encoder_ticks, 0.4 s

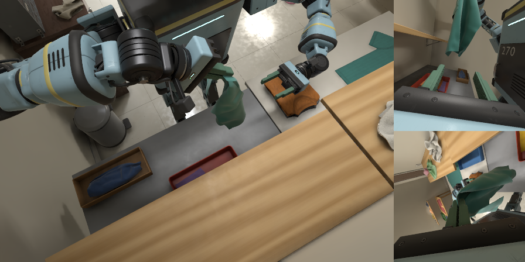R joints 147 49 -99 118 139 -48 76, 344 -47 586, 13 77 -62, -10 -61 -78, 2. L joints 17 66 -31 120 164 -49 -108, 315 169 306, 5 -99 13, -100 -5 -2, 65. Torso joints 500. Base. Camera 610 -234 1045, -35 13 -93, 47 88 -6
3721,2603,925,3393,3634,1499,2911,2,2240,2801,1698,3416,3909,1486,820,65,500,0,0,2048

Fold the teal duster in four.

3728,2553,981,3331,3604,1410,2995,3,2150,2647,1794,3356,3887,1402,829,65,500,0,0,2048
